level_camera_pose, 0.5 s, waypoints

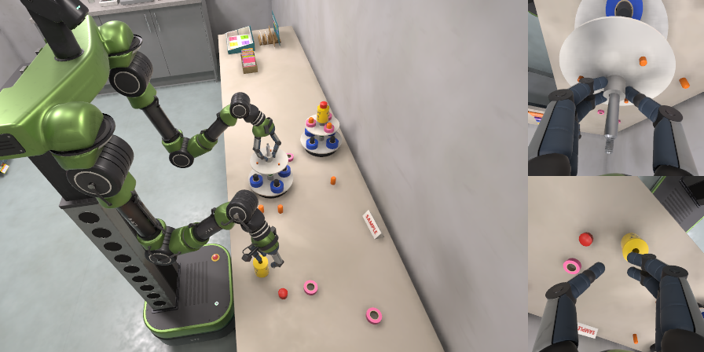R -57 911 483, 0 100 0, -77 0 64, 31, tips 0 -24 145, 12 24 146, -12 23 146. L -45 869 918, 12 92 -38, 92 4 40, 20, tips 0 19 144, 12 -20 146, -12 -18 146. Base. Camera 1044, -5 73 68, 100 7 0
R486728371500600500423500564031t500500500i500500500m500500500 L489717480512592462592504540020t500500500i500500500m500500500 B500500500

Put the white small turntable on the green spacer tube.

R486728371500600500423500564030 L489722480513591462592504540005t500486495i500514495m500510497
